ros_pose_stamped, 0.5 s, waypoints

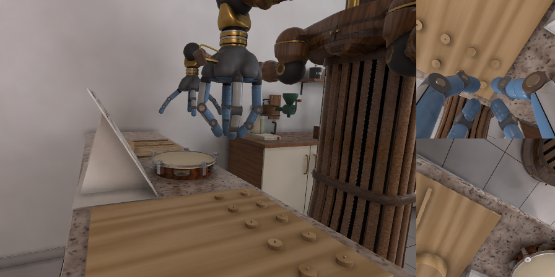R 481 -435 1047, 0 0 -100, 26 97 0, 195, tips 0 -137 159, 138 0 162, 0 138 162, -138 0 162. L 598 164 1054, 0 0 -100, 95 -30 0, 28, tips 0 24 179, 24 0 179, 0 -24 179, -24 0 179. Base. Camera 864 655 1121, -39 -91 -16, -92 39 3
right_pose: {position: {x: 0.4805, y: -0.4354, z: 1.0472}, orientation: {x: -0.131, y: -0.991, z: -0.001, w: 0.001}}
right_gripper: {position: 0.1954}
right_thumb: {thumb_x: 0.0000, thumb_y: -0.1371, thumb_z: 0.1589}
right_index: {index_x: 0.1382, index_y: -0.0001, index_z: 0.1619}
right_middle: {middle_x: 0.0001, middle_y: 0.1378, middle_z: 0.1618}
right_ring: {ring_x: -0.1384, ring_y: 0.0001, ring_z: 0.1619}
left_pose: {position: {x: 0.5984, y: 0.1644, z: 1.0535}, orientation: {x: -0.807, y: -0.591, z: 0.002, w: 0.001}}
left_gripper: {position: 0.0280}
left_thumb: {thumb_x: 0.0000, thumb_y: 0.0241, thumb_z: 0.1787}
left_index: {index_x: 0.0238, index_y: 0.0000, index_z: 0.1790}
left_middle: {middle_x: 0.0000, middle_y: -0.0236, middle_z: 0.1790}
left_ring: {ring_x: -0.0239, ring_y: -0.0002, ring_z: 0.1787}
base: {forward: 0.0000, left: 0.0000, turn_left: 0.000}

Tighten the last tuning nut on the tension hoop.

finished: true
